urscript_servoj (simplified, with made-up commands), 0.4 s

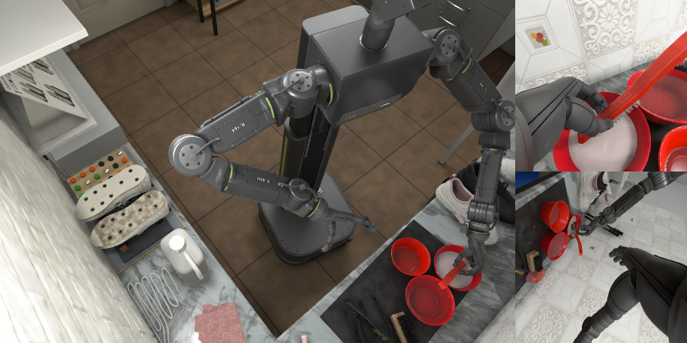R joints 82 85 -123 140 -42 -22 32, 414 -198 327, 91 0 -42, 0 100 0, 81, tips 13 -31 89, 18 110 90, 3 111 91, -11 111 88, -26 105 70. L joints 44 40 -80 70 34 -15 80, 581 175 92, 8 -52 -85, -99 -16 1, 13, tips 13 -27 105, 20 -52 105, 6 -53 105, -9 -36 47, -18 -35 43. Torso joints 863. Base. Camera 598 -549 1271, -45 20 -87, 40 92 0
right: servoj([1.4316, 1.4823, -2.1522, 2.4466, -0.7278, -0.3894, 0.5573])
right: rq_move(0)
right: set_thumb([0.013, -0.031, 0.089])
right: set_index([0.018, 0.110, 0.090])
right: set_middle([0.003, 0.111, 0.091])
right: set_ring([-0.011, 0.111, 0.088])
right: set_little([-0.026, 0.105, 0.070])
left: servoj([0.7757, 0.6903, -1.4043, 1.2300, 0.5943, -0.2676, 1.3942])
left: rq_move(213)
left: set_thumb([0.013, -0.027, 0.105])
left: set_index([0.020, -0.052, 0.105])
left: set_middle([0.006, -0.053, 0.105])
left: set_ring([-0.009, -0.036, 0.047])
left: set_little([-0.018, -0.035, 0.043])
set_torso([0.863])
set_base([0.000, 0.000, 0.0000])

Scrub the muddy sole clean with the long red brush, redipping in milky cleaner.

right: set_thumb([0.012, -0.031, 0.089])
right: set_index([0.017, 0.110, 0.089])
right: set_little([-0.026, 0.106, 0.070])
left: servoj([0.7401, 0.7051, -1.3621, 1.2737, 0.5483, -0.2935, 1.4114])
left: rq_move(255)
left: set_thumb([0.017, -0.050, 0.095])
left: set_index([0.018, -0.040, 0.101])
left: set_middle([0.005, -0.043, 0.101])
left: set_ring([-0.009, -0.035, 0.047])
set_base([0.000, 0.000, -0.0002])
